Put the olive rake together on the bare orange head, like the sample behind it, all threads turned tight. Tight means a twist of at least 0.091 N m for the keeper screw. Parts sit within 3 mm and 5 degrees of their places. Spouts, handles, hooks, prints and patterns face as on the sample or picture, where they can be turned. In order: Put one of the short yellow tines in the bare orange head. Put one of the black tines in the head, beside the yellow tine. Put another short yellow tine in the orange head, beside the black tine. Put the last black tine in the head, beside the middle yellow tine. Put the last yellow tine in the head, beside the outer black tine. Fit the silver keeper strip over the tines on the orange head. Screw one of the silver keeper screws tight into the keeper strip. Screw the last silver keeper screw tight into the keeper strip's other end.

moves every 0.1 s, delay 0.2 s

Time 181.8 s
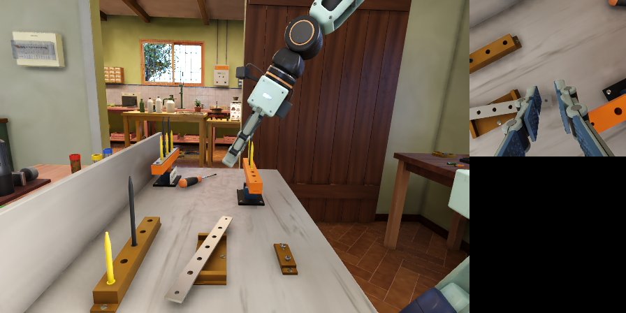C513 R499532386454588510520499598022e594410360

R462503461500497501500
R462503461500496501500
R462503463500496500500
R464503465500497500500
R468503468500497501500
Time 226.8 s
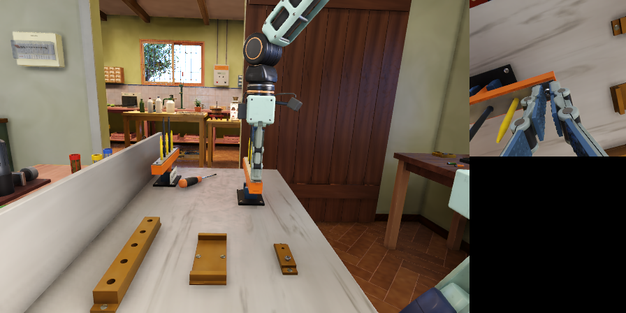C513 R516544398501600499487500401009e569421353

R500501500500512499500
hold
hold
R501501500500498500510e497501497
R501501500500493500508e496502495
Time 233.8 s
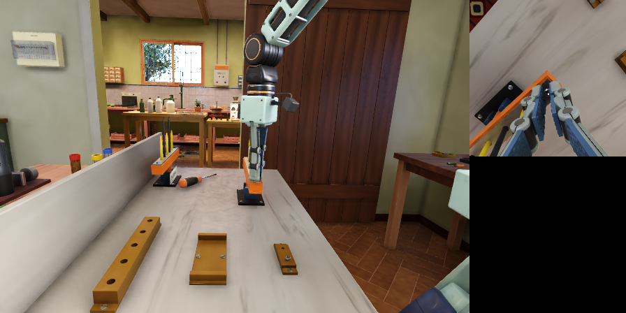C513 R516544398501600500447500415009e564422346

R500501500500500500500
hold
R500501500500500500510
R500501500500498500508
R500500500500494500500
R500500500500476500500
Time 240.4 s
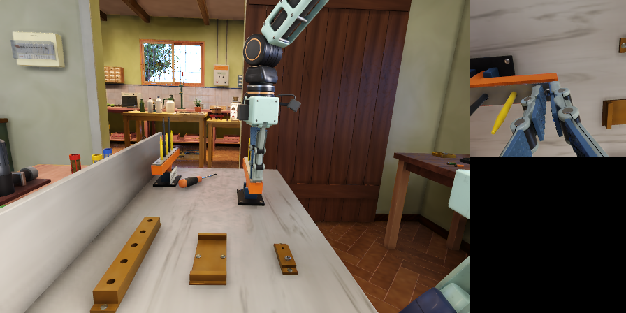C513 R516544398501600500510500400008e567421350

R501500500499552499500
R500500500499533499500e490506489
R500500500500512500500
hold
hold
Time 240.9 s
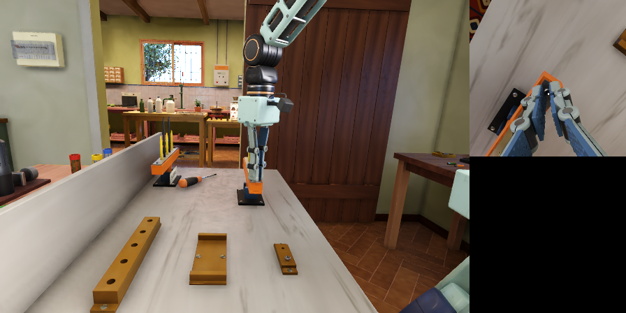C513 R516544399501600500435500424008e563424344

R501500500500499500510
R501500500500494500507e497502496
R501500500500476500500
R500500500500457500500
R499500500500448500500
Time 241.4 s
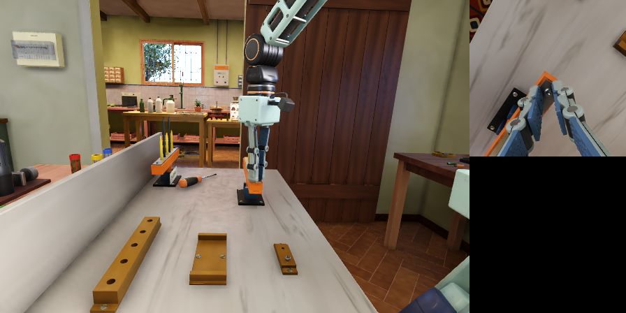C513 R516544399501600500441500419016e562424343

R499500500500446500500
R500500500500446500500
R500500500500446501500
R499500500500446501500
R500500500500446500500
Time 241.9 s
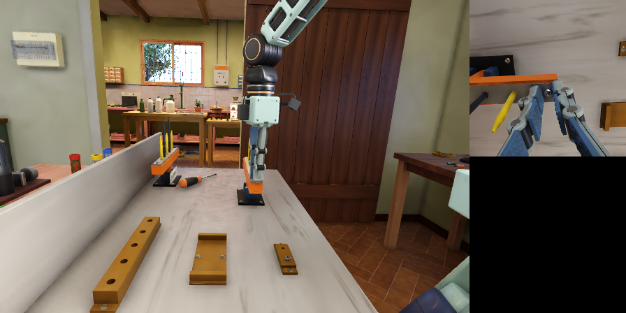C513 R516544398501600500534499406016e566422349

R500500500500446500500
R500500500500447500500
R500500500500447500500
R500500500500446501500
R500499500500446501500
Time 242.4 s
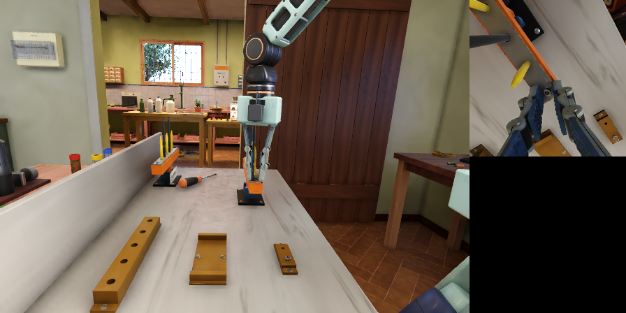C513 R516544398501600500598499478016e570420356

R500499500500447500500
R500500500500446500500
R500501500500446500500
R500500500500446500500
R500500500500446500500
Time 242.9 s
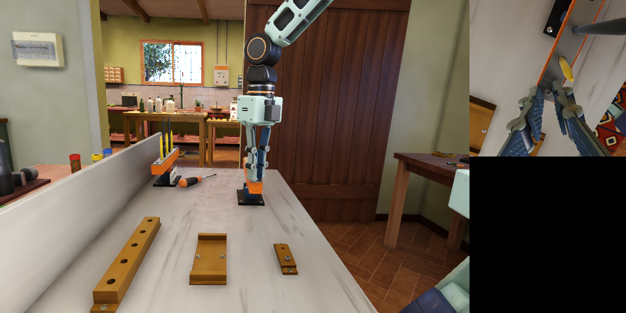C513 R516544398501600500570500571016e575419362

R500500500500447500500
R500500500500447500500
R500500500500447500500
R500500500500447500500
R500500500500446500500
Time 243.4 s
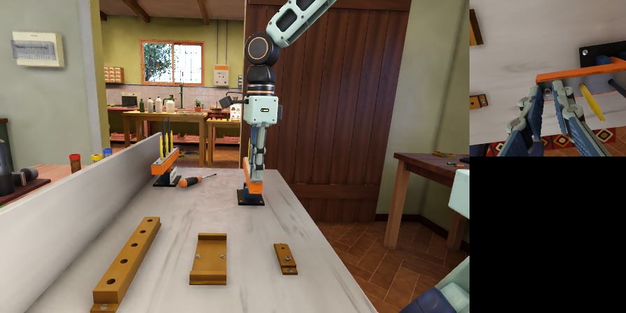C513 R516544398501600499477501597016e578420369

R500500500500446500500
R500500500500446500500
R500500500500447500500e510504516
R500500500500446500500
R500500500500446500500
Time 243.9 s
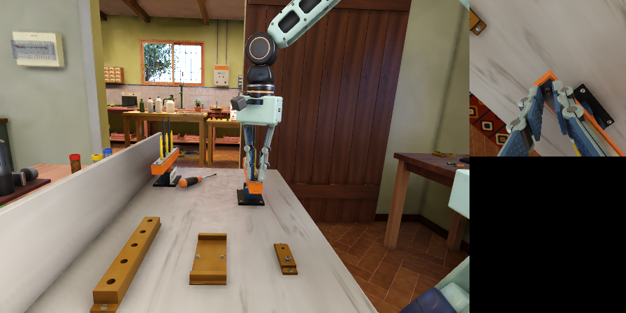C513 R516544398502600500405502532016e582421375

R500500500500446500500
R500501500500450500500
R500505500500466500500
R500507500500485500500
R500507499499496500500
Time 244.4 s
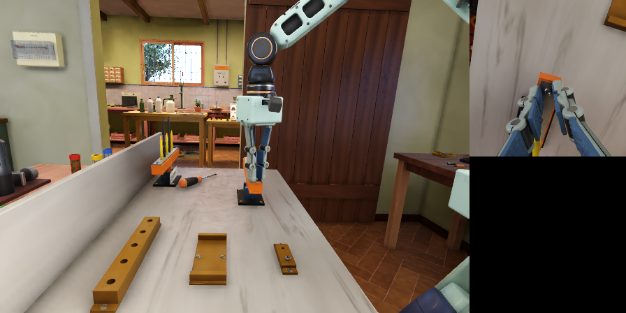C513 R516544398501600500419501441016e586424383

R501507499499499500492
hold
hold
R500507499
hold
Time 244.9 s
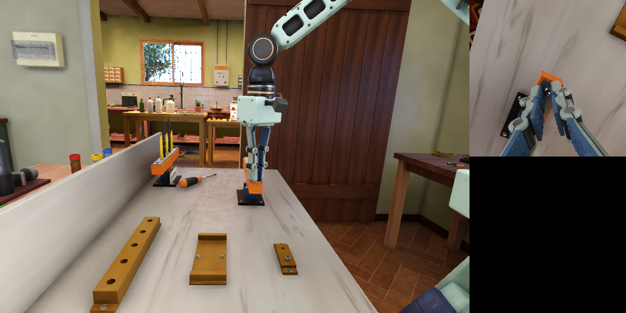C513 R516544398501600500424500435010e587424385

R501507499500501499497
R501507499500505499500
R501507500499524500500
R501507500499544500500
R501508500499554499500
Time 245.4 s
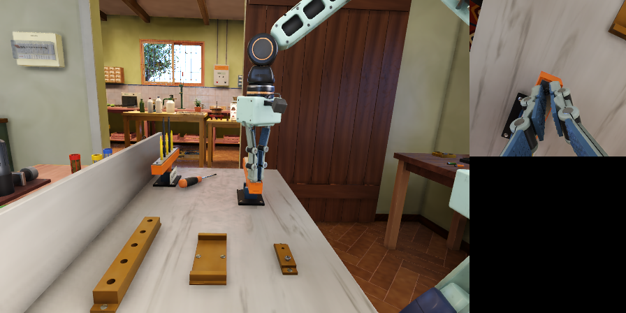C513 R516544398501600500420501440009e587424385

R500508499499557499500
R500508499500557500500
R500508498500557500500
R500508498499556500500
R499508497499557500500
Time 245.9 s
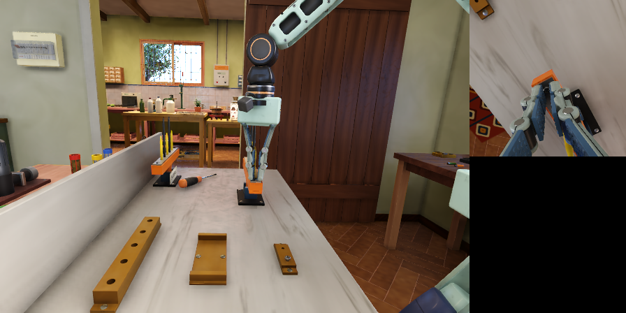C513 R516544399501600500405501532009e583422377

R499509498500557500500
R498509499500557500500
R499509499499557500500
R499509500499558500500
R499509500499558500500
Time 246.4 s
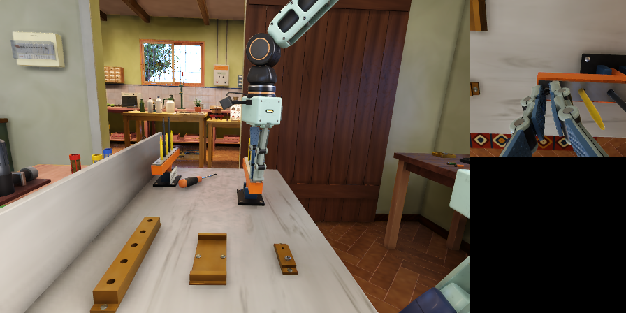C513 R516544398501600500478500598009e579420370

R500510500499557499500
R500510500499557499500
R501510500499558500500
R502510499499558500500
R502510498499557499500
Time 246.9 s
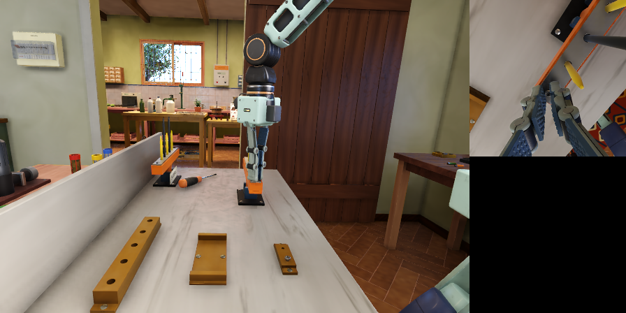C513 R515544399501600500572500569009e574420363

R502511497499558499500
R501511497499557499500
R501511496499557499500
R500511496499558499500
R499511496499558500500
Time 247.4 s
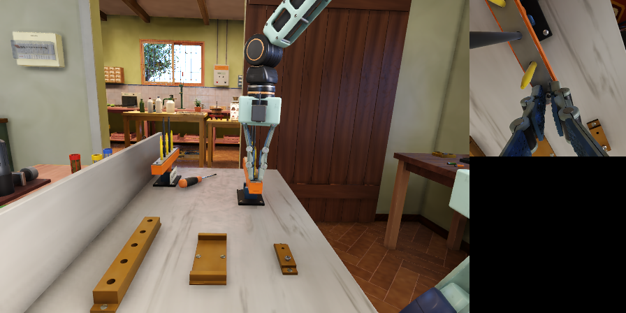C513 R516544400501600500597499474009e570420356

R498512496499557500500e489506489
R498512497500557499500e488507489
R498512498499558499500e486509487
R498512499499558499500e485510486
R498512500500557499500
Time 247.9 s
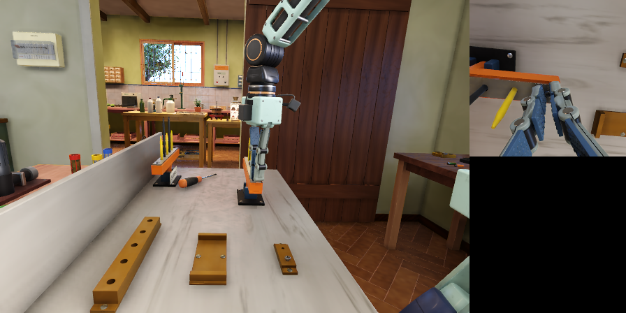C513 R516544399501600500528500404009e566422349

R499512500500558499500
R500513500500553500500
R501512500499535499500
hold
R501512500500504499500
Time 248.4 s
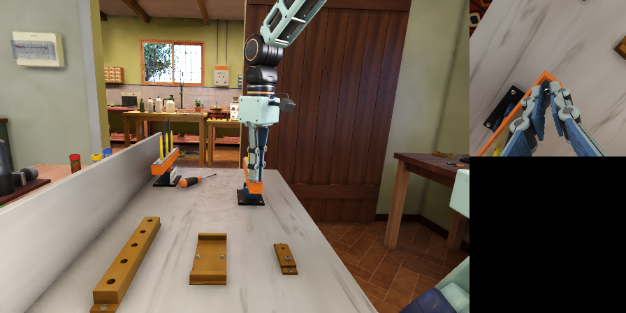C513 R516544399500600500437500422009e560425341

hold
hold
R499501501500500500500
hold
hold
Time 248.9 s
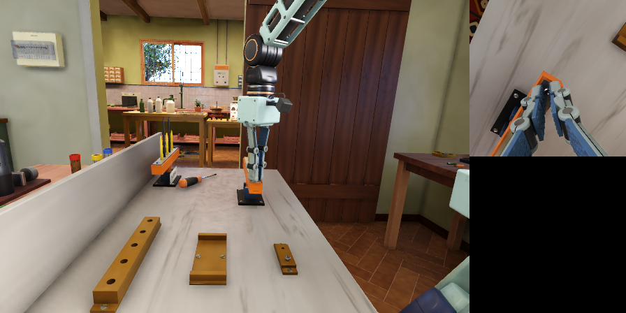C513 R516544399501600500433501426009e559426340

hold
R500500500500500500500
hold
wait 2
R500500500500500500508
hold
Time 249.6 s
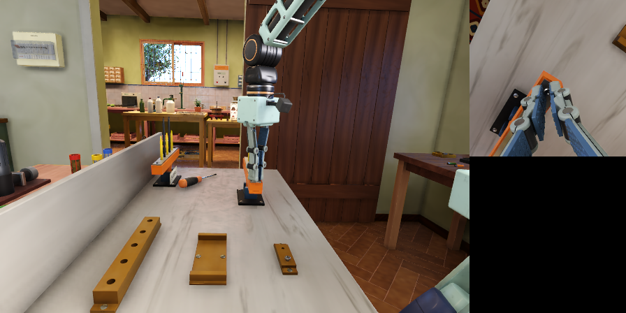C513 R516544399501600500434501425009e560426340

hold
hold
R500501501
R500502501500499500500
R500503500500497500500
R501498498500490500500
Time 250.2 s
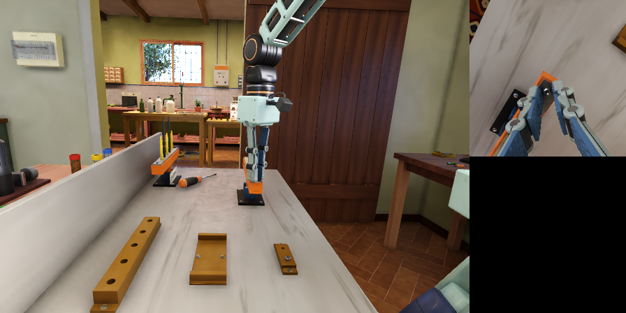C513 R516544399501600500434501425017e560426340

R501489496500482500500
R502486487500475500500
R505491472500470500505
R507499461500464500500
R509505455500460500500
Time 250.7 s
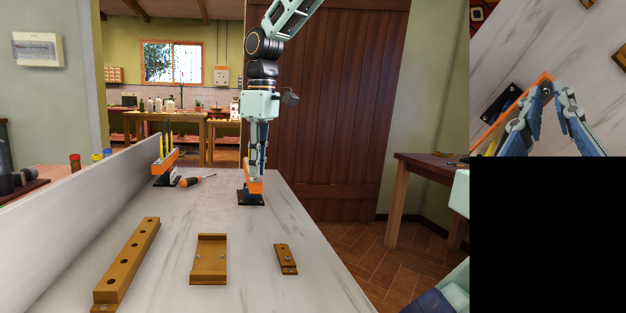C513 R516540396501600500455500411017e564422340

R509512455500459500500
R509516455500458500500
R509518456500459500500
R509518456500459500500
R509518458500460500500
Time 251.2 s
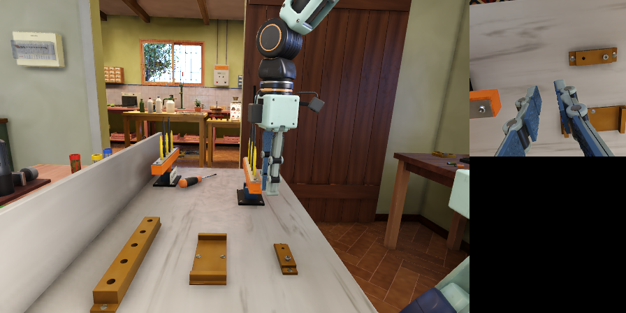C513 R521544373501600501527500404022e574415335

R508518461499461500500
R506519469499466499500
R504521480500472499500
R502519489500478500500
R501513496499486501500
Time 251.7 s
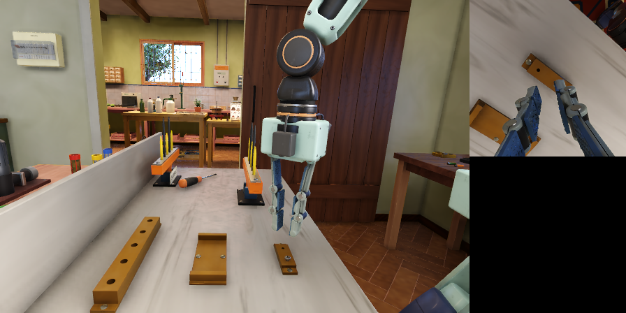C513 R526554352501600501584499446022e576414332

R500508500499492500500
hold
hold
hold
R500505500
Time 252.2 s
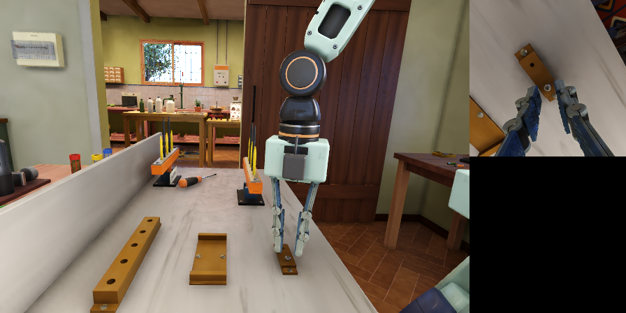C513 R527561349501600501595499469022e572417333

R500510500
R500511500
R500509500
hold
hold
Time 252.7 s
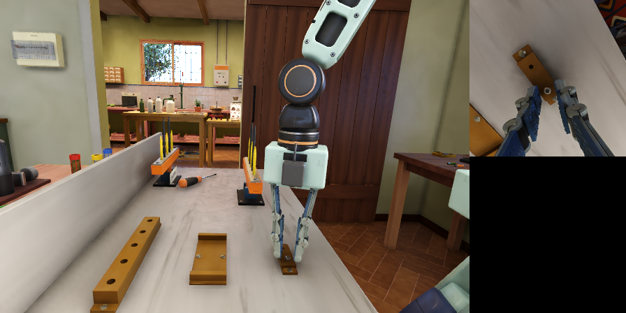C513 R527564349501600501595499469022e569418334

R500500500
R500500500500500500478
hold
hold
hold
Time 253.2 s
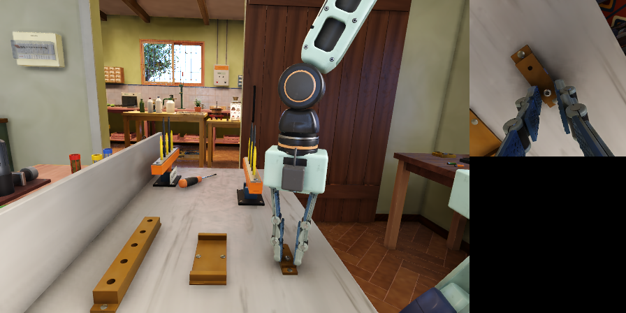C513 R527565349501600500595499469018e568419334

hold
hold
hold
hold
hold
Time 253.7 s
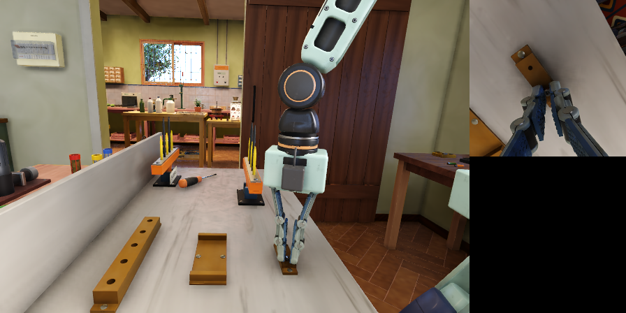C513 R527565349501600501595499469009e568419334

hold
R500494500
R500488500500499500500
R501483501500493500500
R501481504500484500500
R502481515500475500500
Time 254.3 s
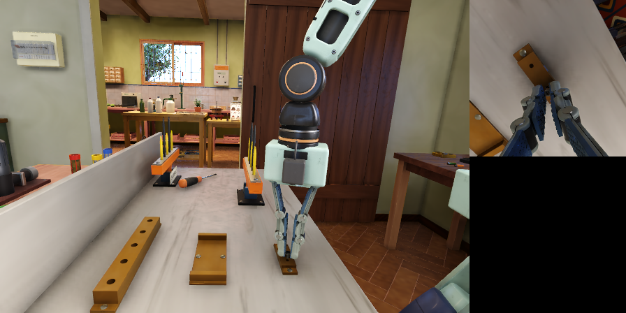C513 R527562349501600500595499470009e570417334

R502483527500467500500
R503483538500461500500
R504482544500457500500
R504482547500454500500
R504483548500453499500
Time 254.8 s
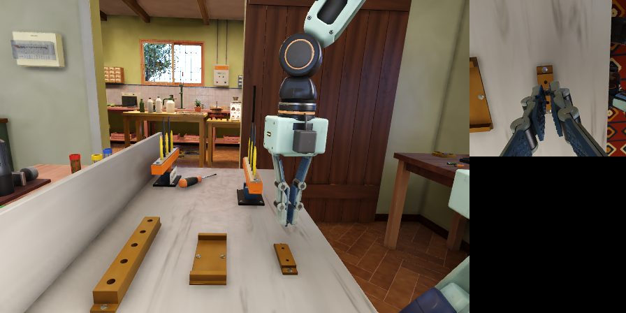C513 R528552362501600500596499527009e578413341

R504483548500453499500
R504483547500454500500
R504483547501454501500
R504485548501454500500
R503489549500453500500
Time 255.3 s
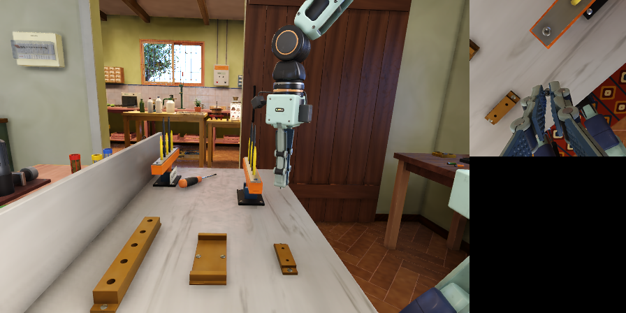C513 R529542388501600499541501591009e584412355

R502494549500453500500
R501497550501453500500
R500498551501453500500e504515534
R500499551500454500500
R500499552500453501500
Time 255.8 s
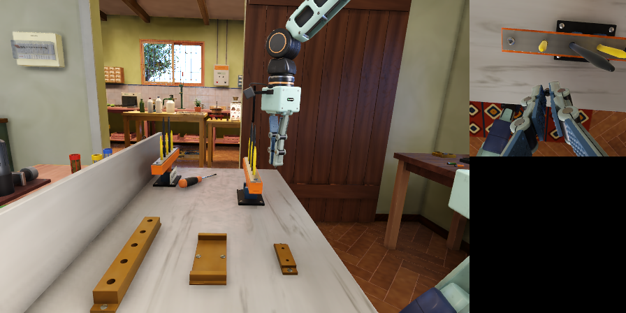C513 R530538415502600499457502590009e587416370

R500499550501454501500
R500499550501454501500
R499499550501453501500
R497499549501453500500
R487499539501454500500
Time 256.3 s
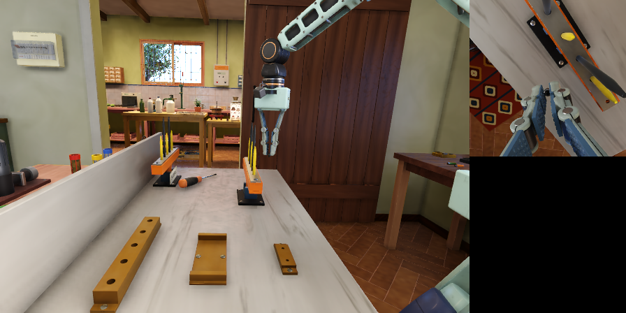C513 R529537442502600499403502525009e589427389

R476500527501456500500
R471500515501463501500
R472501506501471501500
R480503503501481500500
R488505501500489500500
